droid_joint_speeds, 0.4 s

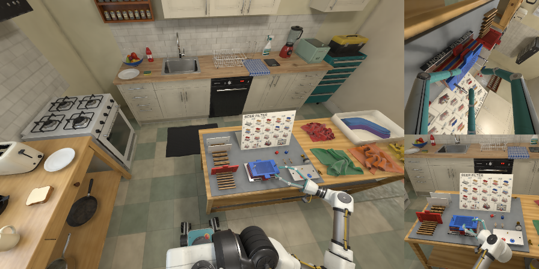R joints 136 131 -112 101 133 -79 -69, 366 -550 131, 70 65 -30, 22 21 95, 59, tips 0 -37 199, 31 18 199, -31 18 199. Torso joints 334. Base. Camera 89 -21 991, 60 -6 -79, -11 -99 -1

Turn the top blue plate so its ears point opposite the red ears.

[-0.39, -0.36, 0.39, 0.47, -0.56, -0.07, 0.70, 0.36, 0.000, -0.056, 0.000, 0.048, 0.029, 0.000, -0.047, 0.028, 0.000, 0.001, 0.000, 0.000, 0.000]
